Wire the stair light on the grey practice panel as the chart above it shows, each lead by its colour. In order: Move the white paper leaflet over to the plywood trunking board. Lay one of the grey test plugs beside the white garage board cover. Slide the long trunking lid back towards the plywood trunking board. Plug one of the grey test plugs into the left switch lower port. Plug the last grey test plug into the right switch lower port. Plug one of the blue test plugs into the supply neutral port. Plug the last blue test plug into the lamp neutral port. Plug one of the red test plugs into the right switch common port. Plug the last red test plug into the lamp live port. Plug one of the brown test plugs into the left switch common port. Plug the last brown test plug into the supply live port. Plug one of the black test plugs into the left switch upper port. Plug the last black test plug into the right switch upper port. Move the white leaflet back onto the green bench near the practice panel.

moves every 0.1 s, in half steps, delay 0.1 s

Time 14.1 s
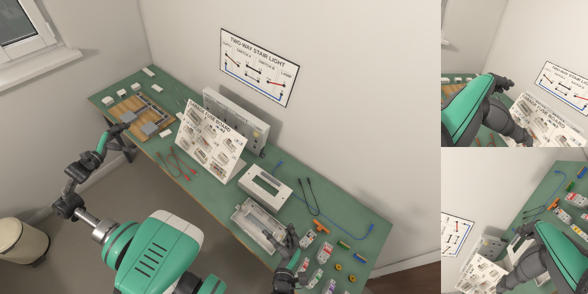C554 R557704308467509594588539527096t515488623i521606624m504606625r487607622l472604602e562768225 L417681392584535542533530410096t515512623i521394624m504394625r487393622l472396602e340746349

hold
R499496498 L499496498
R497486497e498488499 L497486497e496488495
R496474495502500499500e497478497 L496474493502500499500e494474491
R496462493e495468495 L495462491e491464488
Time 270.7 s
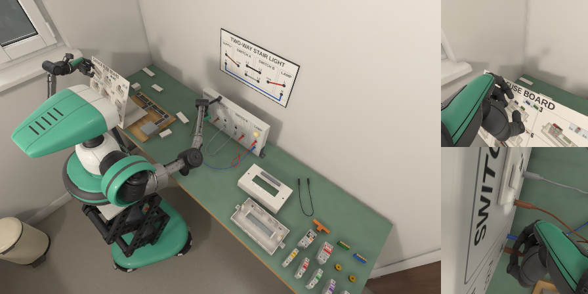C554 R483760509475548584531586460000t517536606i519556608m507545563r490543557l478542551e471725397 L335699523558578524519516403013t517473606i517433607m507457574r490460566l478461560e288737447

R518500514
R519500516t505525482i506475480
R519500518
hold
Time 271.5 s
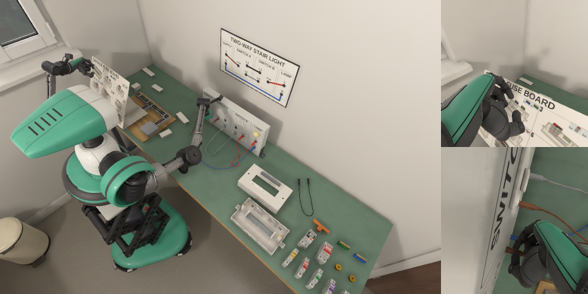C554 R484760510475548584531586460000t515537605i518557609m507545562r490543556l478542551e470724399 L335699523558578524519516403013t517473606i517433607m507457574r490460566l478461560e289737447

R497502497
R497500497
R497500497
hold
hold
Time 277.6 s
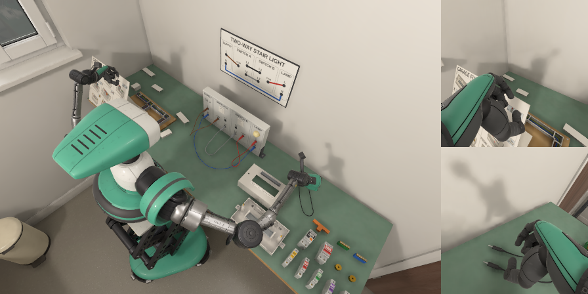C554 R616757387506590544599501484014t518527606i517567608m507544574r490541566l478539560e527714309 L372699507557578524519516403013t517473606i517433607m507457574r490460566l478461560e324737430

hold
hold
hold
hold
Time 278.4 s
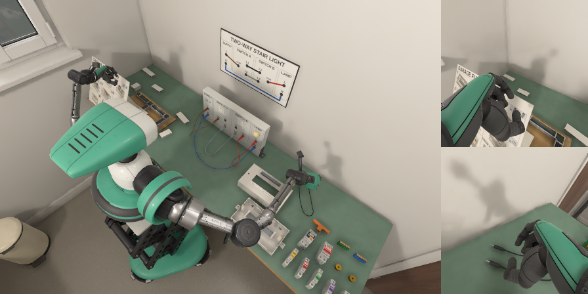C554 R615756387507590543599500484014t518527606i517567608m507544574r490541566l478539560e527714309 L371700507558578524519516403013t517473606i517433607m507457574r490460566l478461560e324737430

R502550501
R501570504
R501576504
R501566502
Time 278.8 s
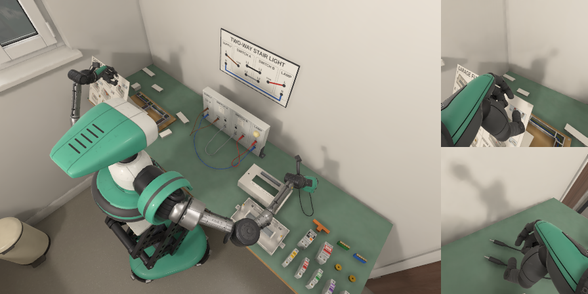C554 R616770387507590543599501484014t518527606i517567608m507544574r490541566l478539560e527718311 L371700507558578524519516403013t517473606i517433607m507457574r490460566l478461560e324737430

R501548502
R500524500
hold
hold
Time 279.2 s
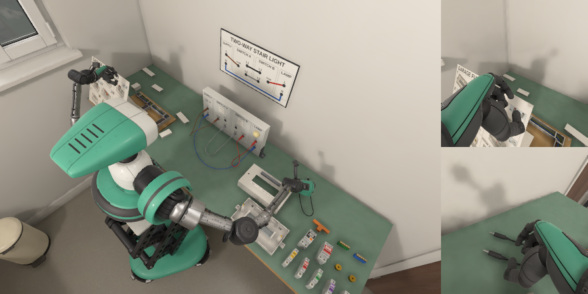C554 R616776388507590543599500484014t518527606i517567608m507544574r490541566l478539560e526721312 L371700507558578524519516403013t517473606i517433607m507457574r490460566l478461560e324737430

hold
R500500500500498500500
R500506508
R502514522
R501524533
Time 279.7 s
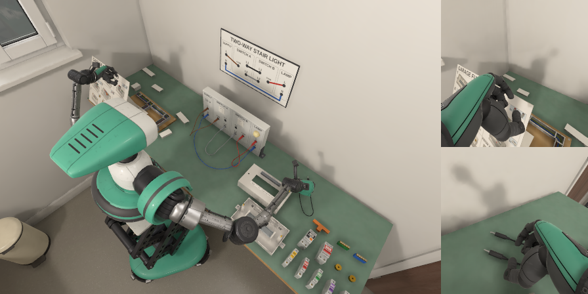C554 R615777389506590543599500485014t518527606i517567608m507544574r490541566l478539560e526721313 L371700507558578524519516403013t517473606i517433607m507457574r490460566l478461560e324737430

R502532537499500498500
R502536529
R503534518
R502526506
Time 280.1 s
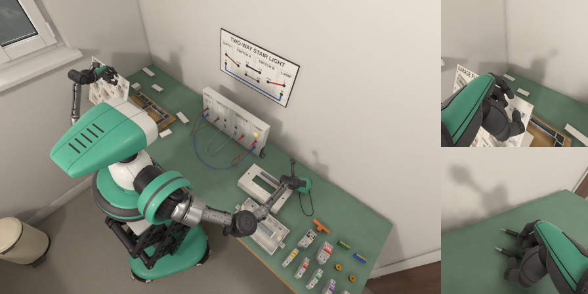C554 R616784395507590543599500485014t518527606i517567608m507544574r490541566l478539560e526725320 L371700507558578524519516403013t517473606i517433607m507457574r490460566l478461560e324737430

R501518502
R500512500500498500500
R500506500
hold
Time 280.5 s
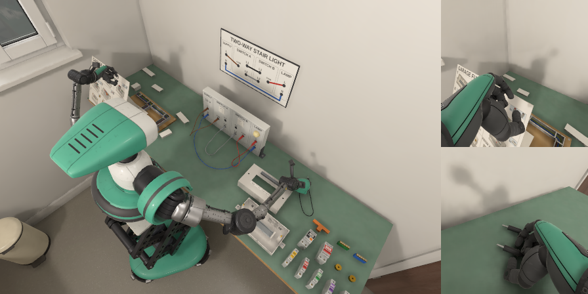C554 R616788396506590543599500486014t518527606i517567608m507544574r490541566l478539560e526727323 L371700507558578524519516403013t517473606i517433607m507457574r490460566l478461560e324737430

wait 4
R502498499
hold
R500498500
hold
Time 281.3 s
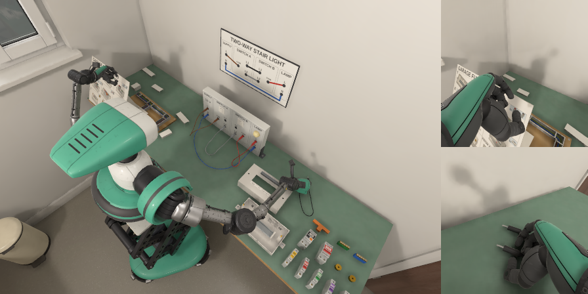C554 R616788396506590543599500486014t518527606i517567608m507544574r490541566l478539560e526727323 L371700507558578524519516403013t517473606i517433607m507457574r490460566l478461560e324737430

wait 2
R500504500
R500508500
hold
R500500500
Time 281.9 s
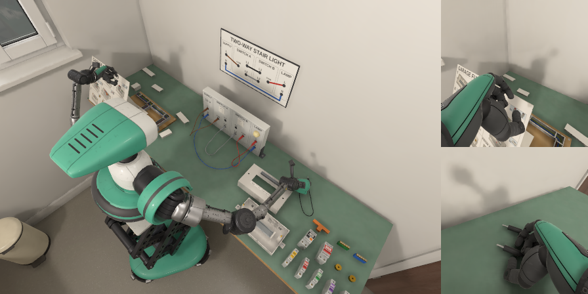C554 R616788396506590543599500486013t518527606i517567608m507544574r490541566l478539560e526727323 L371700507558578524519516403013t517473606i517433607m507457574r490460566l478461560e324737430

hold
Rt499500501
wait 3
Rt500504500i500496500
Rt500505500i500495500
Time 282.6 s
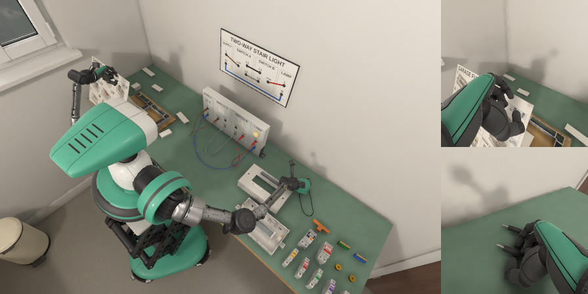C554 R616788396506590543599500486012t517528607i517566608m507544574r490541566l478539560e526727323 L371700507558578524519516403013t517473606i517433607m507457574r490460566l478461560e324737430

Ri501495500
Ri501495500
Ri501495500
Rt500502500i501495500
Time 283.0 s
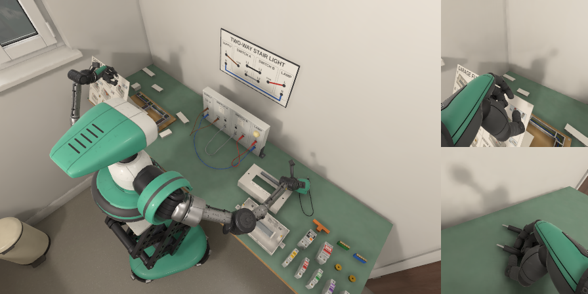C554 R616788396506590543599500486004t518532606i519559608m507544574r490541566l478539560e526727323 L371700507558578524519516403013t517473606i517433607m507457574r490460566l478461560e324737430

Rt500503500i500495500
Rt500504500i500497500
Rt500501499i500498499
Rt500505497i501494496m500500498r500500498l501501498
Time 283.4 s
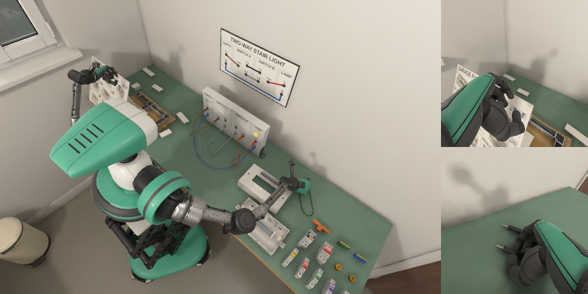C554 R616788396506590543599500486001t518534607i519557608m507544574r490541566l478539560e526727323 L371700507558578524519516403013t517473606i517433607m507457574r490460566l478461560e324737430

Rt501508495i502491494m500500497r500500497
Rt500506497i501494497m500500497l501500497
R500498500t500503499i501497499m500500497r500500497l500500498
R500492500m500500497r500500497l500500498
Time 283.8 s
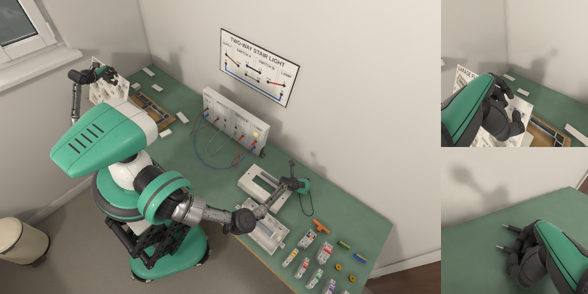C554 R616788396506590543599500486000t518534606i519556607m507544571r490540563l479539557e526727323 L371700507558578524519516403013t517473606i517433607m507457574r490460566l478461560e324737430

R500486500m500500497r500500497l500500498
R500476500t500505498i500494497m500500497r500500497l501501498
R499468498
R499464498m500500497r500501497l500501498
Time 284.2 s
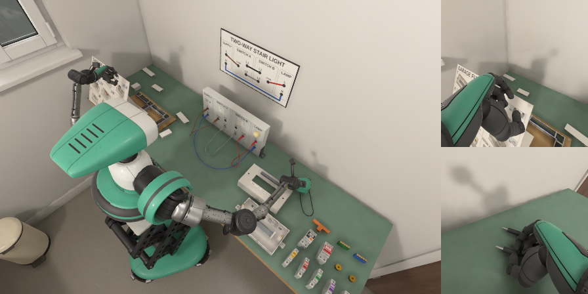C554 R616784396506590543599500486000t517534606i519556608m507544566r490541559l479540554e526726322 L371700507558578524519516403013t517473606i517433607m507457574r490460566l478461560e324737430

R500468500
R500480500
Rm500501498r499501499l500501498
hold
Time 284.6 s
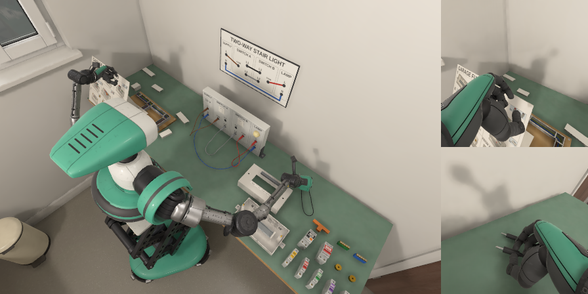C554 R616779396506590543599500486000t517534606i519556608m507544564r490541557l479541552e527724320 L371700507558578524519516403013t517473606i517433607m507457574r490460566l478461560e324737430

hold
hold
hold
R498502501
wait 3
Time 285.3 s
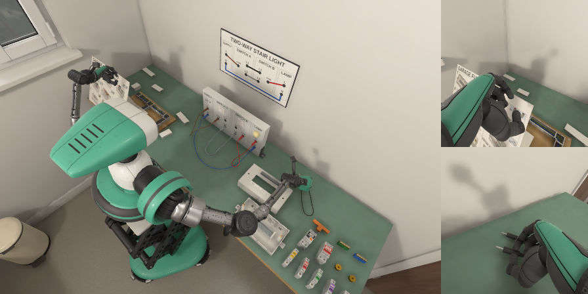C554 R616780396506590543599500486001t517534606i519556608m507545563r490542556l478542551e527724320 L371700507558578524519516403013t517473606i517433607m507457574r490460566l478461560e324737430

R500470500502500499500
R500436500504500499500
R500406500505498496500i501494497r500501499
R499392502507496496500t501505498
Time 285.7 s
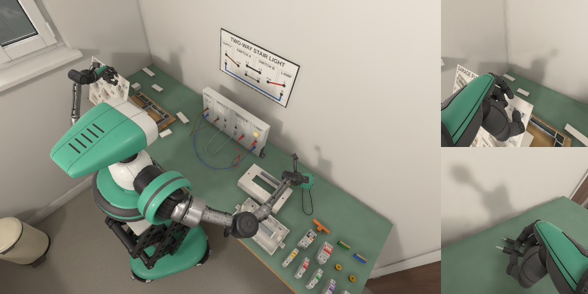C554 R616768396507589545599499486001t517534606i519556608m507545563r490542556l478542551e527721317 L371700507558578524519516403013t517473606i517433607m507457574r490460566l478461560e324737430

R499380502509494495500
R499374502511492495500e506460478
R499372502511492493500e507458481
R497370503511492493500
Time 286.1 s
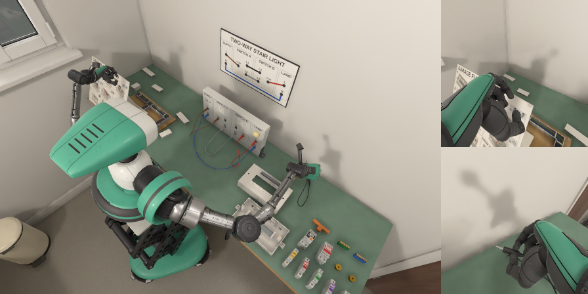C554 R616741397509585552599495491001t518534606i519555608m507545563r490543556l478542551e529713312 L371700507558578524519516403013t517473606i517433607m507457574r490460566l478461560e324737430

R495372504511490493500
R496370501510490491500
R496372501510490491500
R492372502512490491500
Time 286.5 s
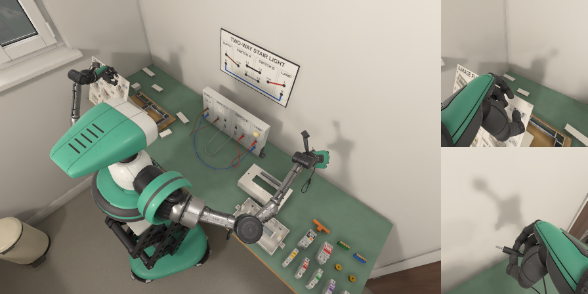C554 R615714398510580559599490497001t518534606i519555608m507545563r490543556l478542551e530707312 L371700507558578524519516403013t517473606i517433607m507457574r490460566l478461560e324737430

R490372501511490489500
R489372499509490489500
R487372497509488489500e507466517
R482374496509488487500e507462517
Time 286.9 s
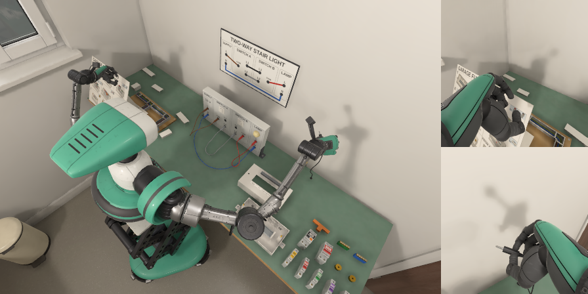C554 R613690398511575565599483503001t518534606i519555608m507545563r490543556l478542551e531703315 L371700507558578524519516403013t517473606i517433607m507457574r490460566l478461560e324737430

R479384493509488487500e506464515
R477398492508488490500
R479424491504492493500
R481446493504494493500
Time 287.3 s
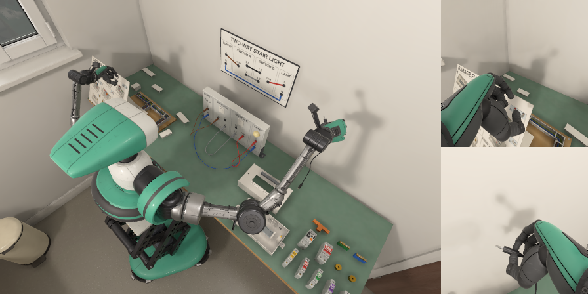C554 R609664397511570570596474511001t518534606i519555608m507545563r490543556l478542551e532695319 L371700507558578524519516403013t517473606i517433607m507457574r490460566l478461560e324737430

R490472494
R497490497
hold
hold
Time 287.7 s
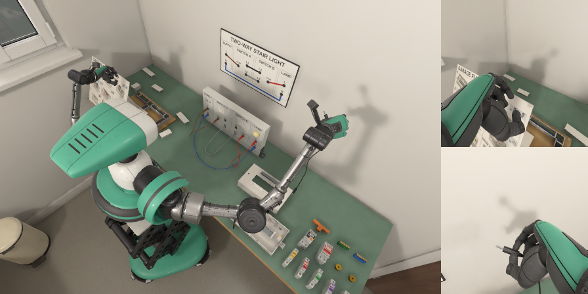C554 R607661396511569571595472512001t518534606i519555608m507545563r490543556l478542551e532694318 L371700507558578524519516403013t517473606i517433607m507457574r490460566l478461560e324737430

hold
hold
hold
hold
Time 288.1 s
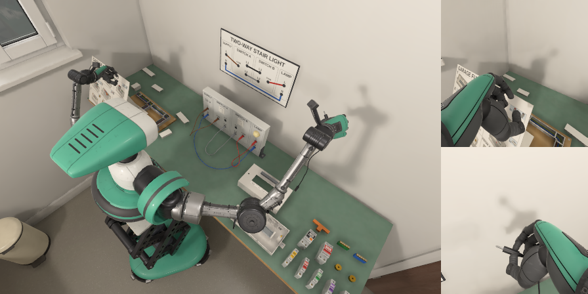C554 R607661396511569571595472512001t518534606i519555608m507545563r490543556l478542551e532694318 L371700507558578524519516403013t517473606i517433607m507457574r490460566l478461560e324737430

hold
hold
hold
hold
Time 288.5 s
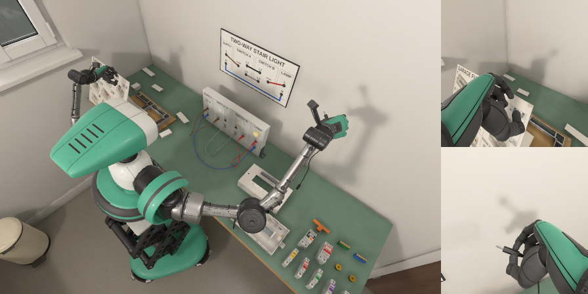C554 R607661396511569571595472512001t518534606i519555608m507545563r490543556l478542551e532694318 L371700507558578524519516403013t517473606i517433607m507457574r490460566l478461560e324737430

hold
hold
hold
hold
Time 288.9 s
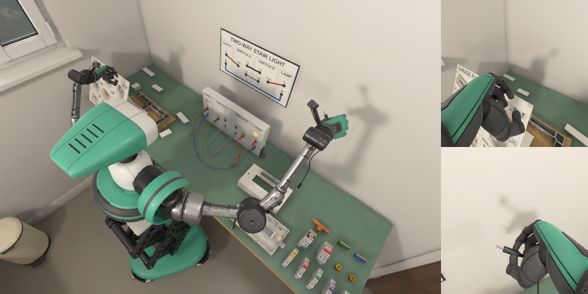C554 R607661396511569571595472512001t518534606i519555608m507545563r490543556l478542551e532694318 L371700507558578524519516403013t517473606i517433607m507457574r490460566l478461560e324737430

hold
hold
hold
hold
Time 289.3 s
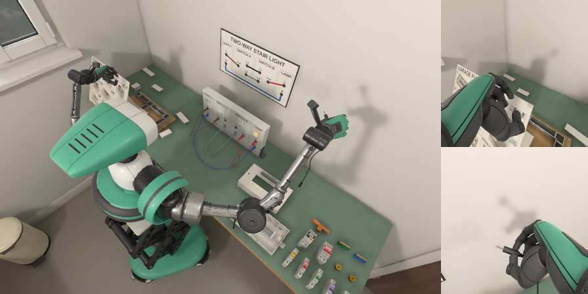C554 R607661396511569571595472512001t518534606i519555608m507545563r490543556l478542551e532694318 L371700507558578524519516403013t517473606i517433607m507457574r490460566l478461560e324737430

hold
hold
hold
hold
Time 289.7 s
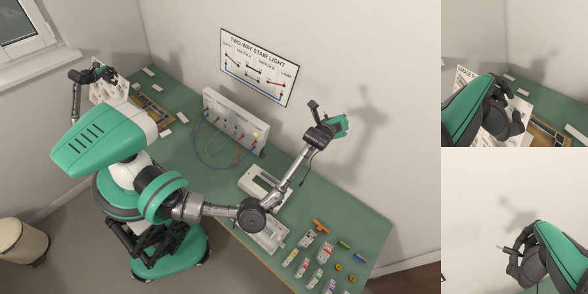C554 R607661396511569571595472512001t518534606i519555608m507545563r490543556l478542551e532694318 L371700507558578524519516403013t517473606i517433607m507457574r490460566l478461560e324737430

hold
hold
hold
hold
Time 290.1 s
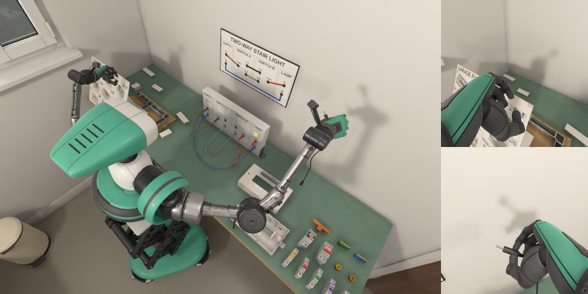C554 R607661396511569571595472512001t518534606i519555608m507545563r490543556l478542551e532694318 L371700507558578524519516403013t517473606i517433607m507457574r490460566l478461560e324737430

hold
hold
hold
hold
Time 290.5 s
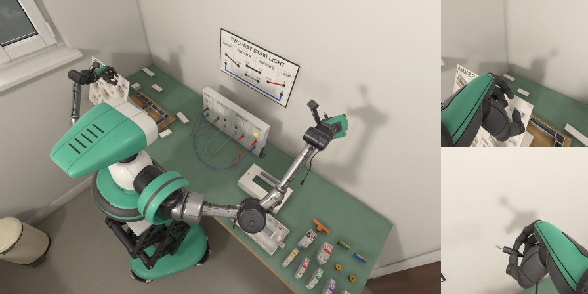C554 R607661396511569571595472512001t518534606i519555608m507545563r490543556l478542551e532694318 L371700507558578524519516403013t517473606i517433607m507457574r490460566l478461560e324737430

hold
hold
hold
hold
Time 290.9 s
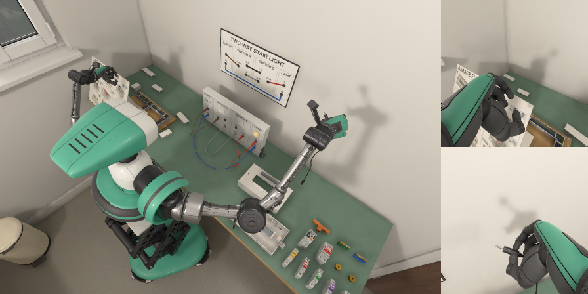C554 R607661396511569571595472512001t518534606i519555608m507545563r490543556l478542551e532694318 L371700507558578524519516403013t517473606i517433607m507457574r490460566l478461560e324737430

hold
hold
hold
hold
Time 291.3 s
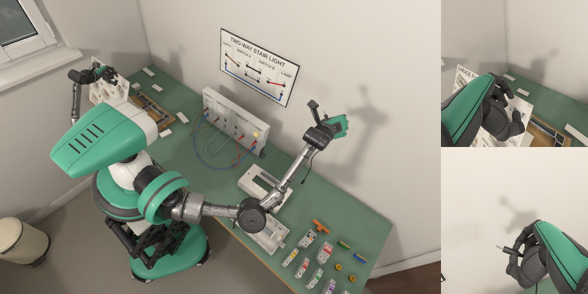C554 R607661396511569571595472512001t518534606i519555608m507545563r490543556l478542551e532694318 L371700507558578524519516403013t517473606i517433607m507457574r490460566l478461560e324737430

hold
hold
hold
hold
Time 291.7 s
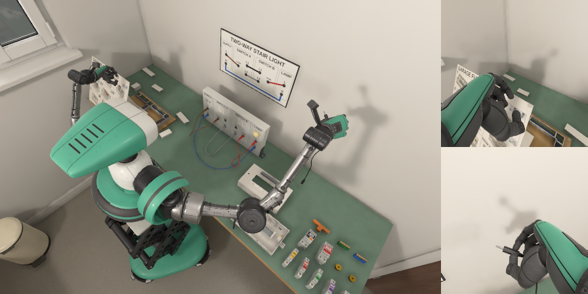C554 R607661396511569571595472512001t518534606i519555608m507545563r490543556l478542551e532694318 L371700507558578524519516403013t517473606i517433607m507457574r490460566l478461560e324737430

hold
hold
R491498498498498501500
R482494495499498502500
R473490491499496504500
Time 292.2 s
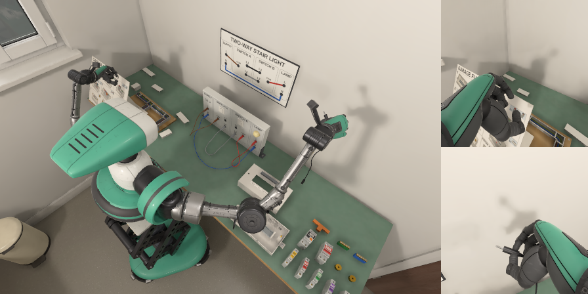C554 R606661396511570571595473513001t518534606i519555608m507545563r490543556l478542551e532694318 L371700507558578524519516403013t517473606i517433607m507457574r490460566l478461560e324737430

R466488489497496505500
R455488487498494507500
R444486486498494509500
R433486483496492509500
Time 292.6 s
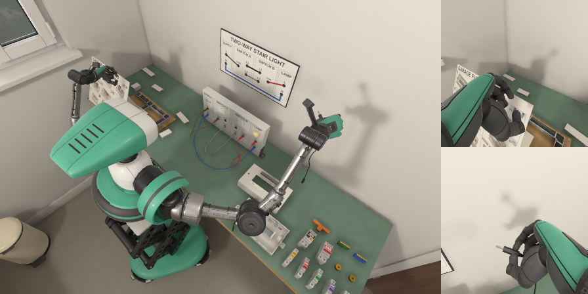C554 R598658394505571571596477516001t518534606i519555608m507545563r490543556l478542551e531693314 L371700507558578524519516403013t517473606i517433607m507457574r490460566l478461560e324737430

R422484482495490512500t501507497i501493496
R412486482495490514500t501508496i502492495
R402488483496490516500t501509496i502491495
R391496486496488518500t501510495i502490494e489496468
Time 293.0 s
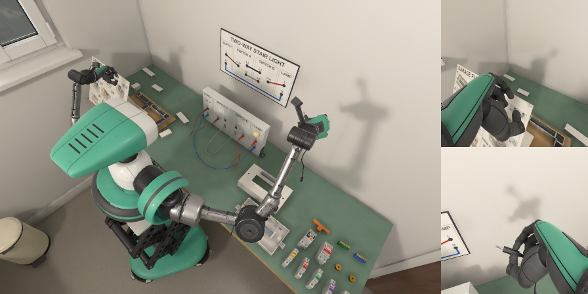C554 R580655390495572569596485522001t518534606i519555608m507545563r490543556l478542551e530693309 L371700507558578524519516403013t517473606i517433607m507457574r490460566l478461560e324737430

R385500488497486519500t501511495i501489494e486496462
R382508493498488521500e487498468
R381514497498488521500
R383522505500488523500t503512494
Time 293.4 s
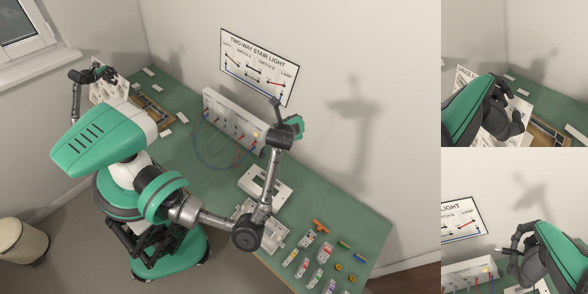C554 R555656388480572567595499530000t516534607i526553608m507545563r490543556l478542551e527693301 L371700507558578524519516403013t517473606i517433607m507457574r490460566l478461560e324737430

R387528510501490525500
R390538513499490525500
R393546519499492525500t505512493i495491493
R402558529497494528500
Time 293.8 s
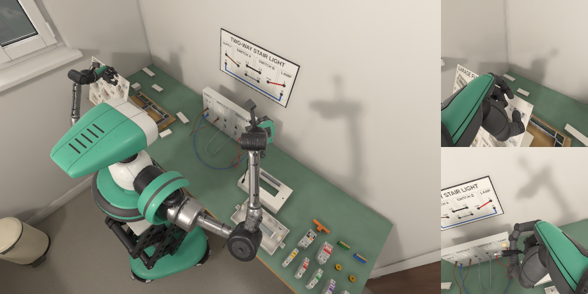C554 R533661390466568565593512535000t515535607i526553607m507545563r490543556l478542551e524693296 L371700507558578524519516403013t517473606i517433607m507457574r490460566l478461560e324737430

R411568539497496528500
R422576550495500526500t505511494
R435582557492504525500i500490494
R448584568492508523500
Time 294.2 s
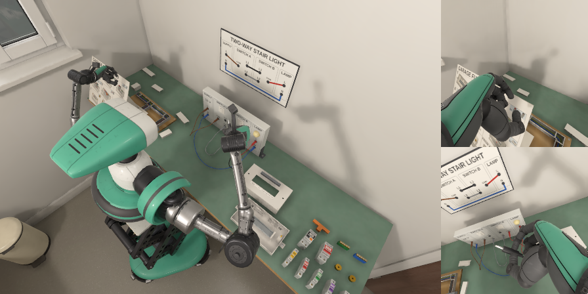C554 R513675397453562563588530536000t518535606i521555608m507545563r490543556l478542551e523694294 L371700507558578524519516403013t517473606i517433607m507457574r490460566l478461560e324737430

R456584576493512519500
R464580582492516515500t502510495i502492495e534528586
R469574585491520513500t501511494i502491494
R474570588491524511500
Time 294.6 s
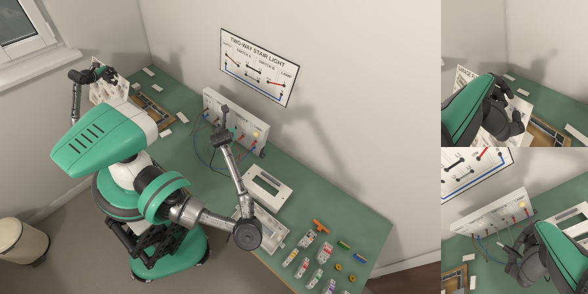C554 R504693413450558564585545526000t520534606i519555608m507545563r490543556l478542551e529700308 L371700507558578524519516403013t517473606i517433607m507457574r490460566l478461560e324737430

R477572589489526507500t501511495i501490493
R482574586487528506500
R485576583486532504500
R486576578485534500500
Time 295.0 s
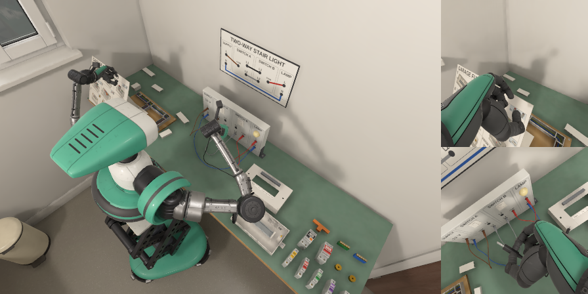C554 R498711434459561568585552504000t520535606i519555608m507545563r490543556l478542551e532707338 L371700507558578524519516403013t517473606i517433607m507457574r490460566l478461560e324737430

R489578573483534498500
R492580569482534496500
R493584566481534497500e466510590
R499584565480534495500
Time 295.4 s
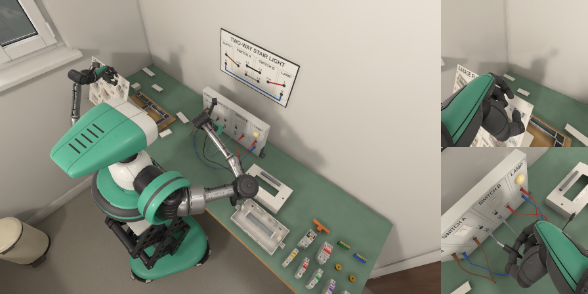C554 R496729450477570567583550476000t520535606i519555608m507545563r490543556l478542551e526711359 L371700507558578524519516403013t517473606i517433607m507457574r490460566l478461560e324737430

R505582563480534495500
R509584564482534496500
R515582564484534496500
R525574562486532495500
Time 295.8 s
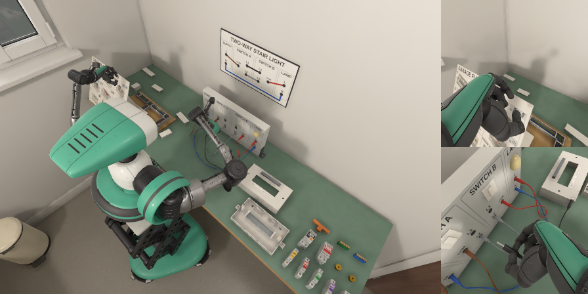C554 R497745462492579561577544453000t520535606i519555608m507545563r490543556l478542551e519713372 L371700507558578524519516403013t517473606i517433607m507457574r490460566l478461560e324737430

R532562556489528497500t500511495e449502555
R530546544494522500500e460498542
R527530530498516501500
R517514516
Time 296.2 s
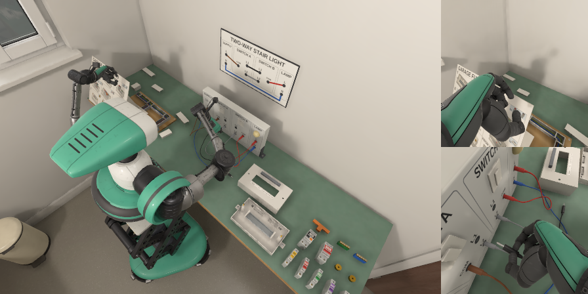C554 R503760474507584554565537434000t519535606i519555608m507545563r490543556l478542551e506714385 L371700507558578524519516403013t517473606i517433607m507457574r490460566l478461560e324737430

R507504504t501509496i502491494
Rt500505498i501494496
Rt500504499i501495497
R500500500500502500500
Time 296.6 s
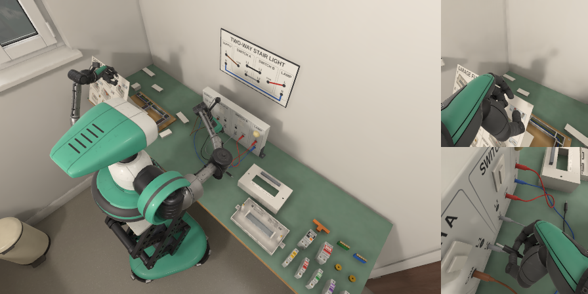C554 R505761475507584554564537433001t519534606i519555608m507545563r490543556l478542551e506715386 L371700507558578524519516403013t517473606i517433607m507457574r490460566l478461560e324737430

R500500500500500500500t500505498
R506498507495492505500
R511496511492484508500
R512496515491482511500
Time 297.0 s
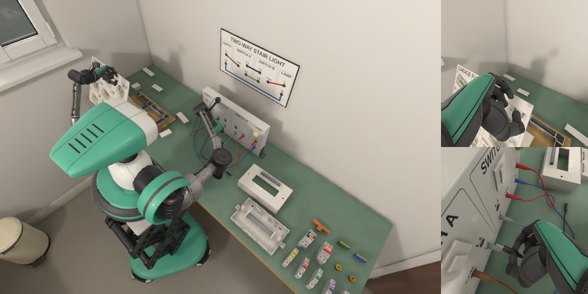C554 R505761476504585552565537434001t518534607i519555608m507545563r490543556l478542551e505714386 L371700507558578524519516403013t517473606i517433607m507457574r490460566l478461560e324737430

R510498514491482511500
R509498512493488506500
R509498510
R508498508
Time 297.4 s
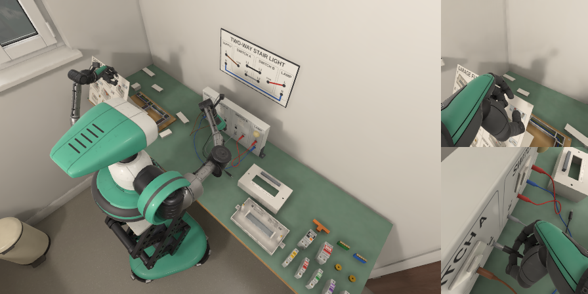C554 R507761478494588547570538439001t518534607i519555608m507545563r490543556l478542551e504712388 L371700507558578524519516403013t517473606i517433607m507457574r490460566l478461560e324737430

R508498508
R508498506
R506500507e497486505
R506500507e498482507
